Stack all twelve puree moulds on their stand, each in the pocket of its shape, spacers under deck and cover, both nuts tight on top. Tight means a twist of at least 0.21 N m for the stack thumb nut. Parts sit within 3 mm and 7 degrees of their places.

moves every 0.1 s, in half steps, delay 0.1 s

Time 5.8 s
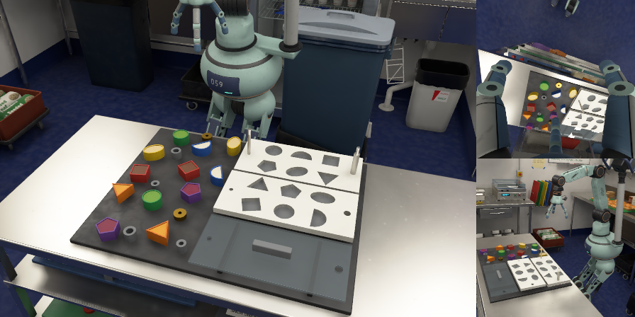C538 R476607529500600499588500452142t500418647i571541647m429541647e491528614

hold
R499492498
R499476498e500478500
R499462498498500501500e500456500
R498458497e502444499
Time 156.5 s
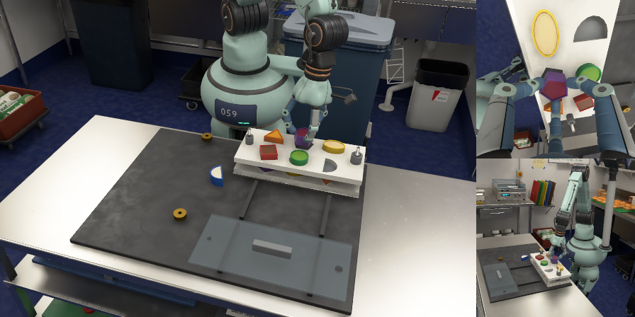C538 R545648468490599492421487440040t500472646i524514646m476514646e523527531

hold
hold
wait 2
R500502500502502499500
R503506500
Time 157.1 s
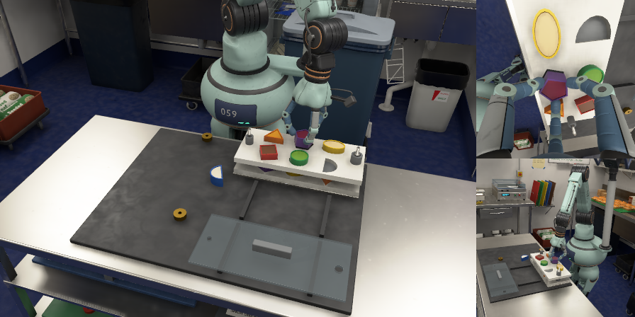C538 R545648468491599493421488440040t500472646i524514646m476514646e523527531

R503506500502502499500
R500506500
R500508500
R500510500i489491495m511491495
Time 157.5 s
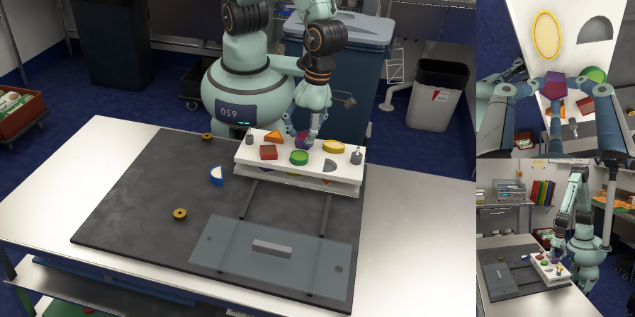C538 R545650469491599494420489441040t500472646i524514646m476514646e524528530

R500512500
R500510500
R500506500
hold
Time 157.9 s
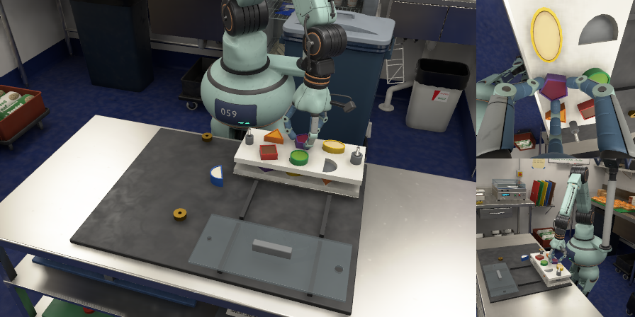C538 R545652468491599494420489441040t500472646i524513646m476514646e524529529

hold
R500502500500502500500t500509497i492493497m508494497
R500500500500504500500t500503499i497498499m503498499
R500498500500504500500t500499500i501501500m499500500
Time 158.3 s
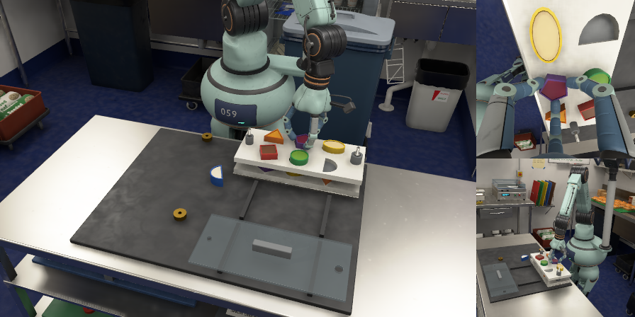C538 R545652468491599494419489442041t500471646i524514646m475514646e524529529

R500496500500504500500t500497500i503502500m497501500
R500486500500504500500t500495500i504502500m496502500
R496474498500504500500t500494500i505503500m495503500
R478464494500504500500t500496500
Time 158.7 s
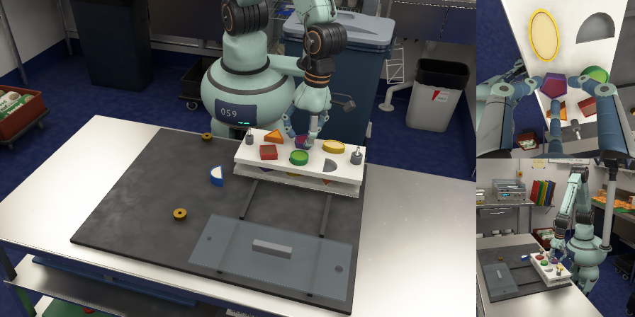C538 R545649468491599494418489444050t500466646i528516646m472516646e523528530

R456462486499508498500
R429468477500516497500
R408476470502524496500
R398484465502526493500
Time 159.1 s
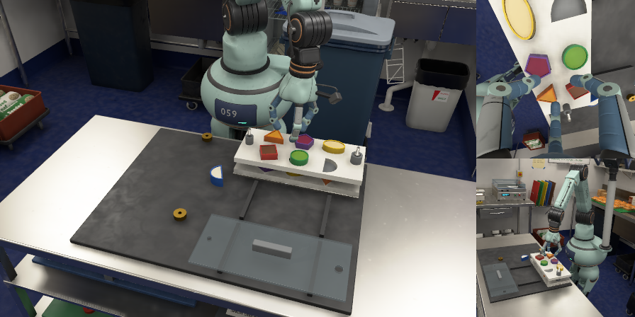C538 R528641463494600496410492456055t500464646i530517646m469517646e516526532

R395490465501528494500
R393496466502528496500
R396502467502528496500
R399516467502528496500
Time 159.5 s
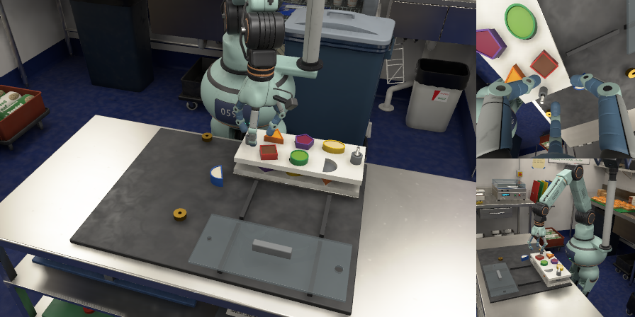C538 R508641457497600498404497473055t500464646i530518646m469518646e508527529

R402532467502528496500
R419552474503524498500
R440566481502518499500
R466562488500510500500
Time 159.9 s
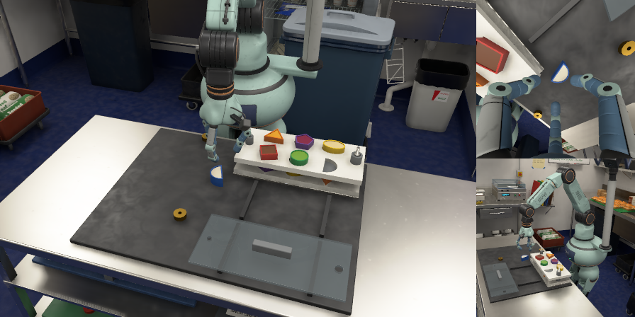C538 R490651451500600500400500491055t500464646i530518646m469518646e500535518

R486548495500504500500
R496530498
R500516500
R500506500
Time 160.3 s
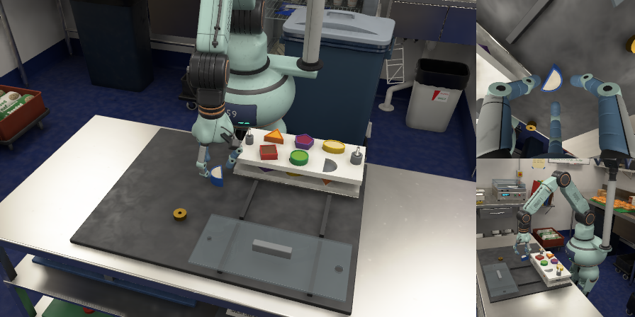C538 R488659450500600500400500493055t500464646i530518646m469518646e498538514

hold
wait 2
Rt500505500i496498500m504498500
hold
hold
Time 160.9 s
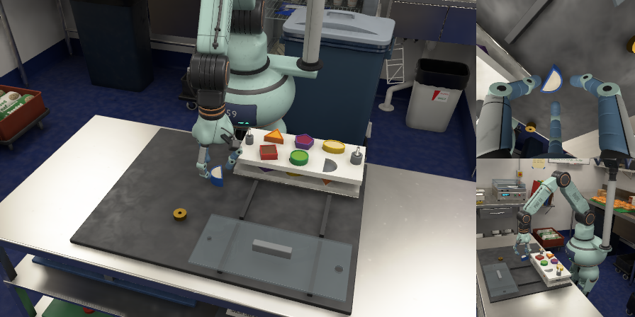C538 R488659450500600500400500493049t500468646i528516646m471516646e498538514

Rt500501500i499499500m501500500
Rt500504499i495497499m505497499
Rt500501500i499499500m502499500
Rt500504499i496498499m504497499
Rt500499501i501500501m499501501
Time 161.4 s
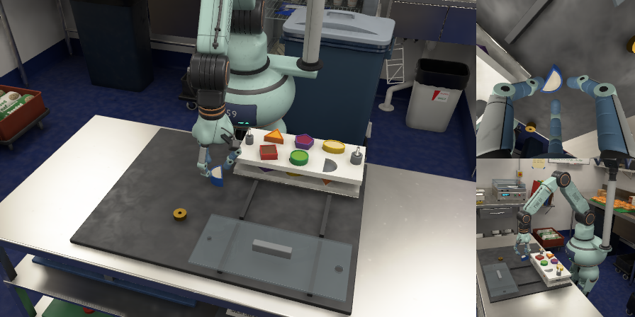C538 R488659450500600500400500493040t500472646i524514646m476514646e498538514

R501508502m499500501
R502522503500498500500m499501501
R502528503
R501524502
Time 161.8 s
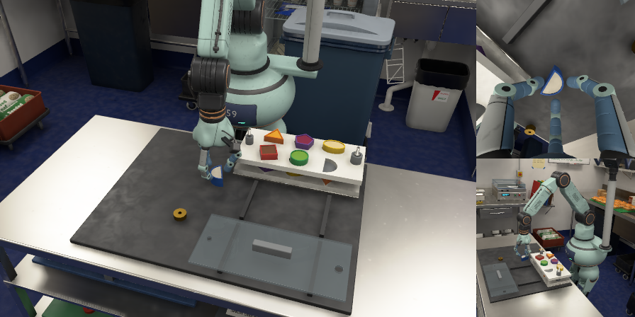C538 R488663451500600500400500492043t500470647i526514647m475515647e498540512

R500512500
R500504500
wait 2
Rt500506500i495498500m505497500
hold
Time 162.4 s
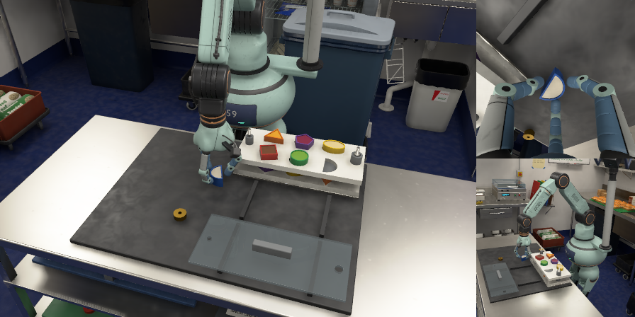C538 R488664451500600500400500492042t500471647i525514647m475514647e498541512

Rt500506500i495497500
Rt500506500i495497500m505497500
Rt500501500i499499500m505497500
Rt500504498i495497498m505497498
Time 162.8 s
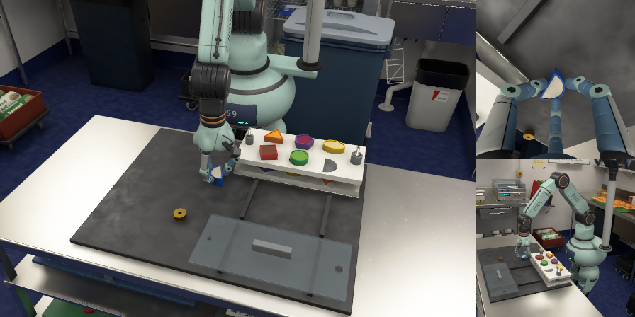C538 R488664451500600500400500492032t500476648i521512648m480512648e498541512

Rt500508496i489494495m510494495
Rt500509496
R500488500500498500500
R503468500
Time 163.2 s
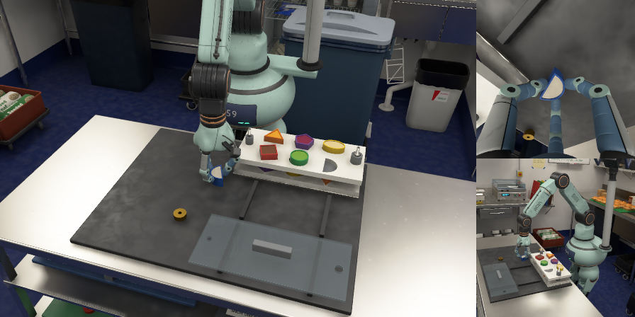C538 R488663451500600500400500491030t500477647i520512647m481512647e498540512

R512446499498486501500
R522430499500464500500i491494495
R536426498500444500500
R550434497500430500500i490493495m509494495
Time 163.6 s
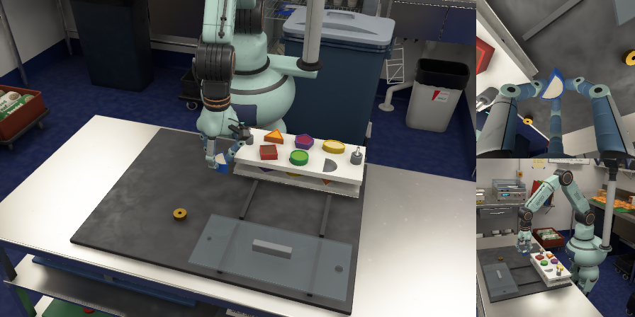C538 R493650450500600500405499467030t500477647i520512646m481512647e501534519

R562448495502422499500t500510496i489493495m511493494
R569462495502418499500t500511496i488492494m512492494
R569474495499420498500t500511495i487492494
R570484496500420500500
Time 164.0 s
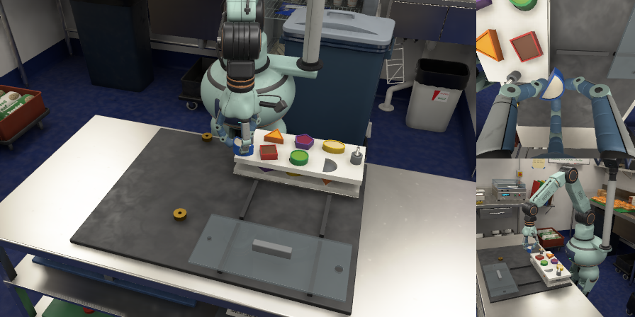C538 R507641449500600499440499420030t500477647i520512646m481512646e507531523

R572490495502420499500
R572494495502422499500m512491494
R572496495502420499500
R572500495500420500500
